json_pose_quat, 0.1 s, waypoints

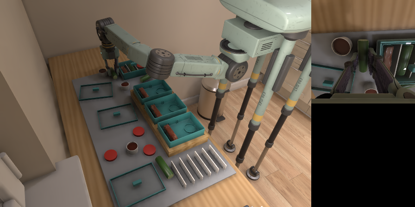R 679 -357 36, 0 0 -100, -100 4 0, 25. Base. Camera 897 640 715, -31 -67 -67, -90 43 0
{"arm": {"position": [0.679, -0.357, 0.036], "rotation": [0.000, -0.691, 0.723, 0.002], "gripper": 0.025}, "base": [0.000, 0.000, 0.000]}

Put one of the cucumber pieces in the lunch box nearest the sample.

{"arm": {"position": [0.679, -0.357, 0.076], "rotation": [0.001, -0.694, 0.720, 0.001], "gripper": 0.022}}
